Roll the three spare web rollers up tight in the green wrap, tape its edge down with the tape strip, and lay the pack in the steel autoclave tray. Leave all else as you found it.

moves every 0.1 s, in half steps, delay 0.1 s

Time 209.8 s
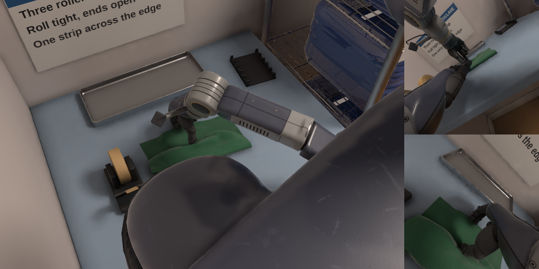C552 R487694406504600493450508586056t515512624i523584625m506582625r490540566l478539560e570657357 L512702362480590540540544420028t555396574i527360601m504347602r482356598l460377585e498657249

Rt500501501i500501501m500501501
Rt500510500i500496500m500497500r500500498l500500498
Rt500513500i500494500m500495500r500500497l501500497
R504504497
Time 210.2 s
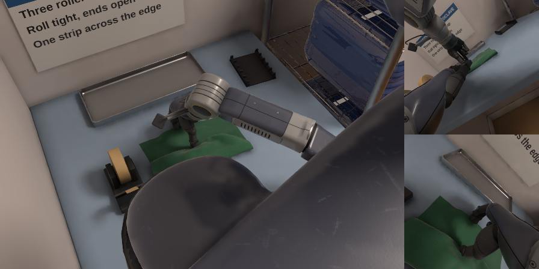C552 R487694405504600494450507586058t515511624i524585625m506583625r490540566l478539560e570658357 L512702361480590540540544420028t555396574i527360601m504347602r482356598l460377585e498657249

Rt500506499i500495500m500496500r500500497l501501497
Ri500496500m500497500r500500497
Rt500501500l500500498
Rt499493501m500501501r500500501l500500501
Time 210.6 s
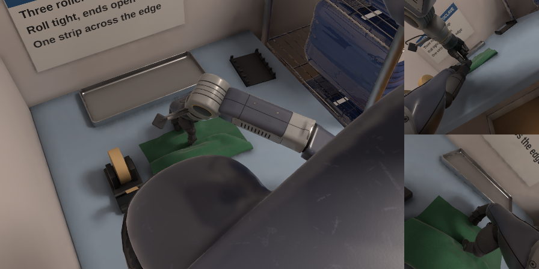C552 R487694406504600494450507586041t516522623i524579625m506577625r490540561l479540555e570658357 L512702362480590540540544420028t555396574i527360601m504347602r482356598l460377585e498657249

R502502498t499491501i500502501m500504501r500499503 L504498497
Ri500503500m500505500l500500502
Rt500496500m500505500r500500502l500500502
Ri500503500m500504500
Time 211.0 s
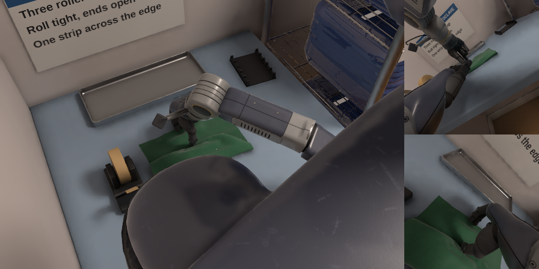C552 R487694405504600494450507586050t514514624i523579625m506579625r490539564l479540557e570658357 L512702361480590540540544420028t555396574i527360601m504347602r482356598l460377585e498657249

Rr500501501l500500502
Rm500502501r500501501
Rl500499501
Rt500504500i500498500m500498501r500500501
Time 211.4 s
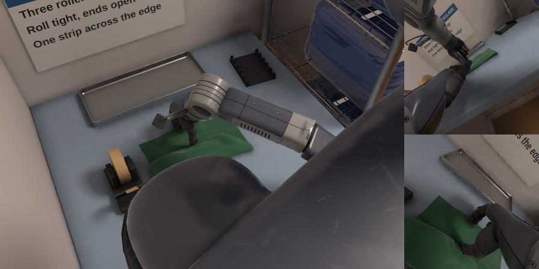C552 R487694405504600494450507586053t515513624i523581625m506582625r490540565l478540559e570658357 L512702361480590540540544420028t555396574i527360601m504347602r482356598l460377585e498657249

R502494500i500496500m500496500
R502482500t500503500i500499500m500499500
R500472502t501507499i500497500m500497499r500500498l501500499
R502472502i500497499m500497499r500500497l501500497 L500498498498500500500
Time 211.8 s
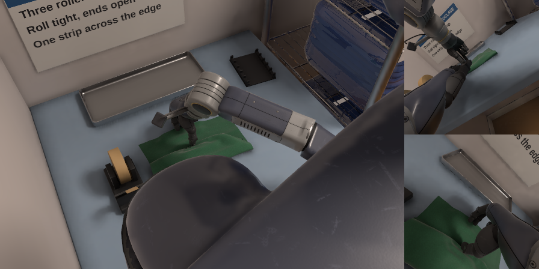C552 R487693406504600494450508586048t515516624i523579625m506579625r490540566l478539559e570657357 L512702361480590540540544420028t555396574i527360601m504347602r482356598l460377585e498657249

R517478505502498502500t500501500i500498500m500498500r500500501l500500501 L484480503491504497500
R533486513505494503500t500502501i500496501m500496501r500500502 L466460506485508494500
R546492519505492503500i500496501m500496501l500500502 L461450507483512493500
R552494520505490503500t500503500i500495500m500495500 L461448509481512493500
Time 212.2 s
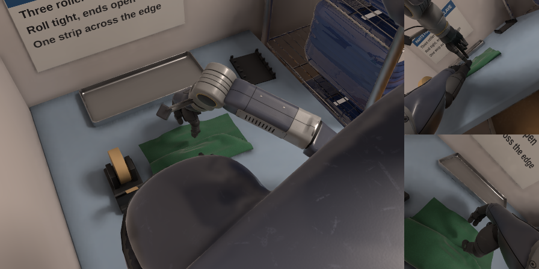C552 R491688407503600496448505585041t515520624i523576625m506577625r490540566l478539559e572658357 L508698362483592534539538416028t555396574i527360601m504347602r482356598l460377585e499656248

R554496519505490503500t500503500i500495500m500495500 L459448509481512493500
R554496519507490505500t500504499i500496499m500498499r500500499l500500499 L459450509483512493500
R554494519507490505500t500501500i500498500m500498500r499500500l501500500 L461450507483512493500
R552494518505492503500 L465452506481512493500
